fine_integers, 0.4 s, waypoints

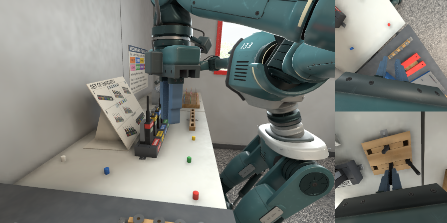R 454 -484 85, 0 0 -100, 1 -100 0, 7. L 329 395 251, 0 0 -100, -56 83 0, 22. Base. Camera 288 727 346, 13 -96 -26, -99 -14 2
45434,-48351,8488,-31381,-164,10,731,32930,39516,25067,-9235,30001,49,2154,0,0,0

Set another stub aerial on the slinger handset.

43370,-46834,14200,-30782,-6126,-32,0,32901,39540,25053,-9237,29999,43,2154,14,13,1
